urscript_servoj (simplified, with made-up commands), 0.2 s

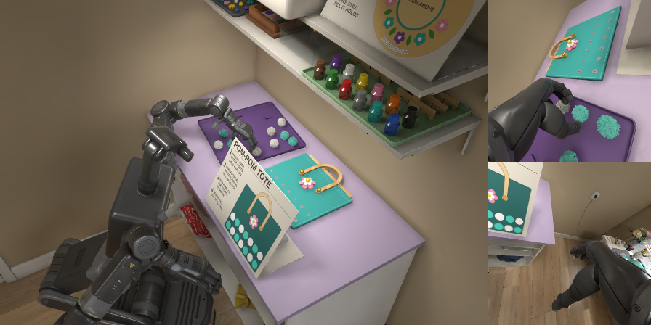R joints 57 111 17 123 118 -94 37, 319 -345 1044, 0 0 -100, 100 0 0, 96, tips 15 -12 123, 21 106 124, 4 106 125, -13 107 122, -28 104 102. L joints 121 104 -78 126 96 -75 11, 398 411 869, 1 0 -100, -97 23 -1, 44, tips 15 -17 125, 24 -76 125, 6 -76 125, -10 -40 66, -21 -39 60. Torso joints 101. Base. Camera 514 -955 2060, -6 73 -68, 100 6 -3
right: servoj([1.0016, 1.9391, 0.2952, 2.1486, 2.0662, -1.6401, 0.6412])
right: rq_move(0)
right: set_thumb([0.015, -0.012, 0.123])
right: set_index([0.021, 0.106, 0.124])
right: set_middle([0.004, 0.106, 0.125])
right: set_ring([-0.013, 0.107, 0.122])
right: set_little([-0.028, 0.104, 0.102])
left: servoj([2.1151, 1.8172, -1.3618, 2.2037, 1.6689, -1.3156, 0.1866])
left: rq_move(138)
left: set_thumb([0.015, -0.017, 0.125])
left: set_index([0.024, -0.076, 0.125])
left: set_middle([0.006, -0.076, 0.125])
left: set_ring([-0.010, -0.040, 0.066])
left: set_little([-0.021, -0.039, 0.060])
set_torso([0.101])
set_base([0.000, 0.000, 0.0000])

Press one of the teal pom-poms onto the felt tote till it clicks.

left: servoj([2.0771, 1.8470, -1.4108, 2.2277, 1.6328, -1.2389, 0.1766])
left: rq_move(145)
left: set_thumb([0.015, -0.019, 0.125])
left: set_index([0.024, -0.075, 0.125])
left: set_middle([0.006, -0.075, 0.125])
left: set_ring([-0.010, -0.041, 0.066])
set_base([0.000, 0.000, -0.0001])
